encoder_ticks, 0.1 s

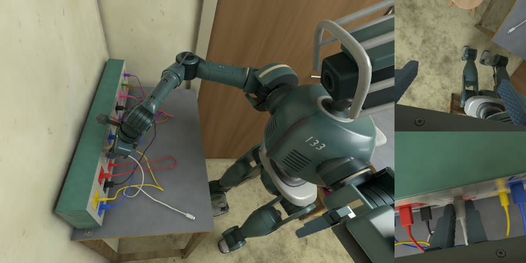R joints 89 35 -93 84 61 -75 68, 624 -204 138, 49 -13 -86, -25 -97 1, 15. L joints 158 52 -118 98 -47 112 -135, 337 280 446, 0 0 -100, 0 -100 0, 110. Torso joints 414. Base. Camera 560 211 740, -33 -55 -76, -93 34 15
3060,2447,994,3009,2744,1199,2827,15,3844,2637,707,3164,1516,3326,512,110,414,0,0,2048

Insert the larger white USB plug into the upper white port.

3054,2434,996,2971,2735,1220,2809,0,3839,2633,706,3159,1514,3324,508,110,414,0,0,2048
